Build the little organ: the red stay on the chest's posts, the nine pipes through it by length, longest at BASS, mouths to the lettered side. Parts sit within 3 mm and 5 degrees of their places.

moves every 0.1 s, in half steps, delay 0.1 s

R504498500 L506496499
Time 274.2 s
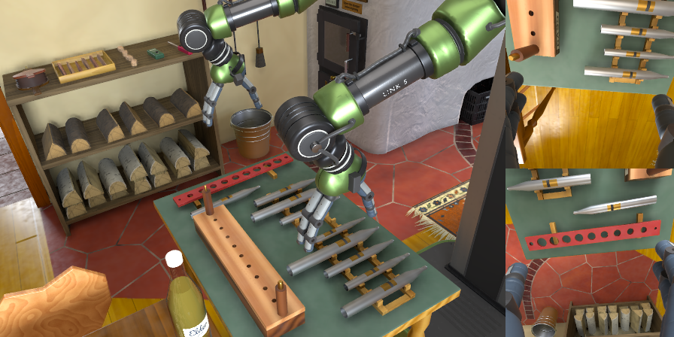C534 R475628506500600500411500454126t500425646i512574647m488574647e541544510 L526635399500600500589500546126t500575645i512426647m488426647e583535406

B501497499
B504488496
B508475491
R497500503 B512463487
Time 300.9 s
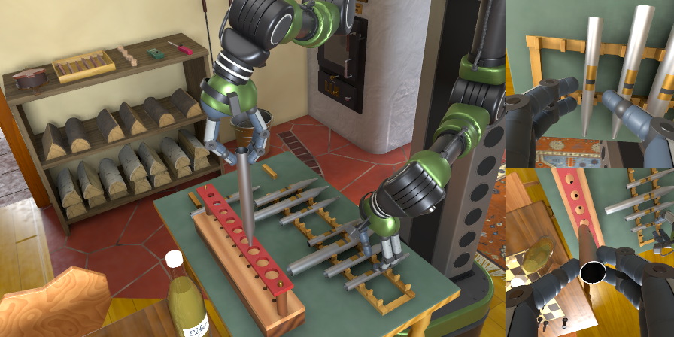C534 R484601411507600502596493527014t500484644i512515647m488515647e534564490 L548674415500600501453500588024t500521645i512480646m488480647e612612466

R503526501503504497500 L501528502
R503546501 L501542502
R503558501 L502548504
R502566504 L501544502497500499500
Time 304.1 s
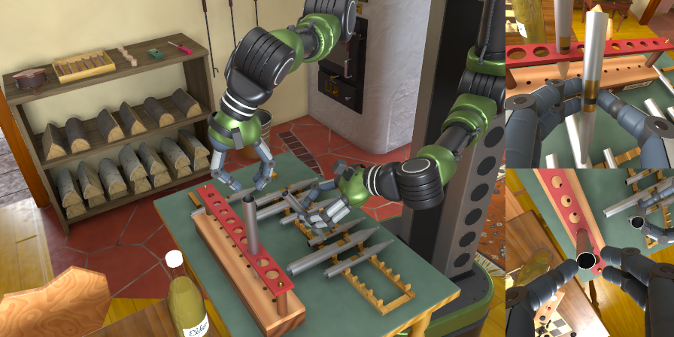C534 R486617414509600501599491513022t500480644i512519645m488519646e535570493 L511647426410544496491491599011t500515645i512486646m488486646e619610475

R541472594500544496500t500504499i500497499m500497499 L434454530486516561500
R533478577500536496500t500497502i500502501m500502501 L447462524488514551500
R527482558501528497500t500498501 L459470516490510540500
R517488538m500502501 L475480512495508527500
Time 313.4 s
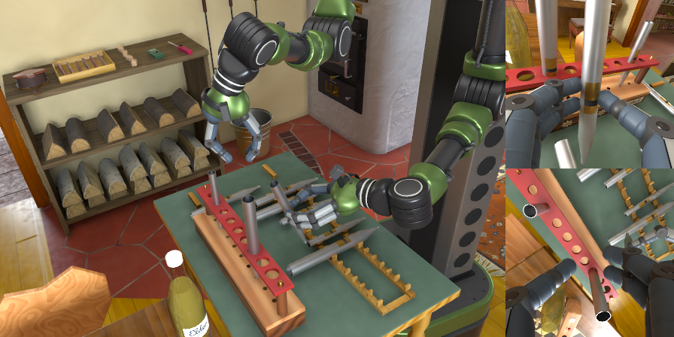C534 R481618438510599501599490503027t500477646i512521646m488521646e536586509 L507648426405531502499491600014t500516644i512485646m488485647e616611470

R570470455499520503500 L456468509488508545500
R551474468500514500500 L466474507492508535500
R533484481500508500500 L480484505493504523500
R518490492 L490490502
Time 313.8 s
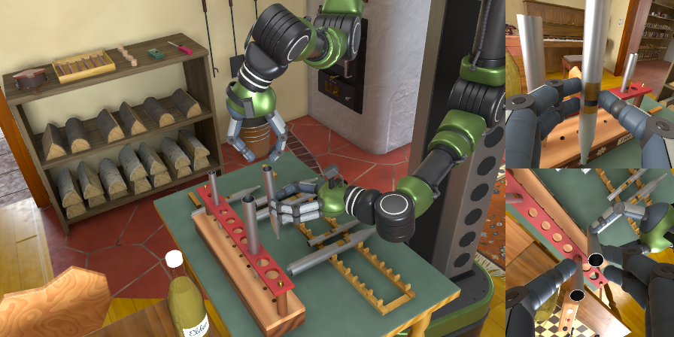C534 R493613429509600499599491491027t500477646i512521646m488521646e540583503 L498642428400503506506499600014t500516644i512485646m488485647e611612465

R508494498500502500500
hold
hold
hold
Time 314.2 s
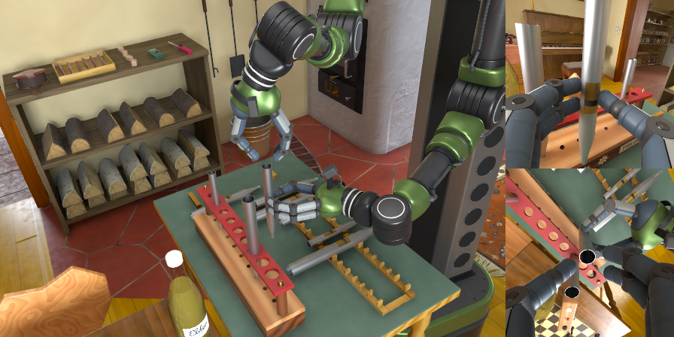C534 R495612428509600499599491490027t500477646i512521646m488521646e541582502 L497641428400500506506500600014t500516644i512485646m488485647e610612464

R498512501
R496526500500498500500 L498498501498500501500
R496538500
R496540502500496500500
R499536503 Lt500486494i500514494m500516493
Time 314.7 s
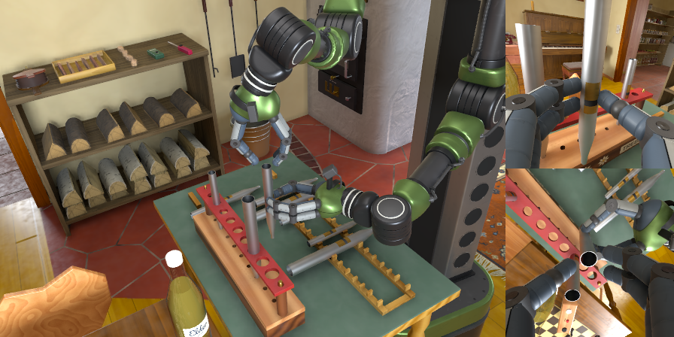C534 R494615428509600500599491490027t500477646i512521646m488521646e541583502 L497641428400499506506501600014t500516644i512485646m488485647e610612463

R501530502
R501522502498498501500
R501514502t500505500i500496500m500496500
R499506503i500495500
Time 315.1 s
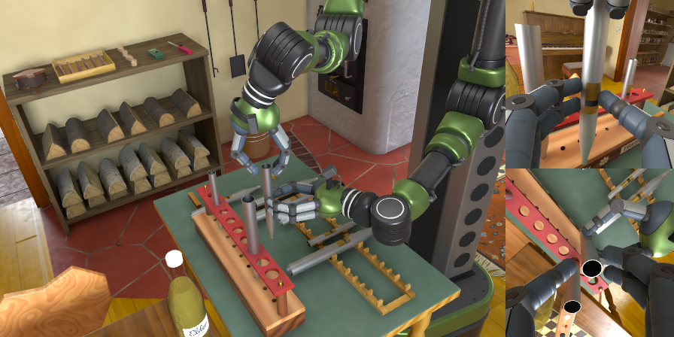C534 R494621428509600500599491492027t500477646i512521646m488521646e541584503 L497641428400499506506501600014t500517644i512485646m488486647e610612463

R497500503t500506500m500496500 L499496503
Rt500506500i500495500m500496500 L497496503
R495496504t500506500i500495500m500496500 L495494502
R495494502t500506500i500495500m500496500 L495494502
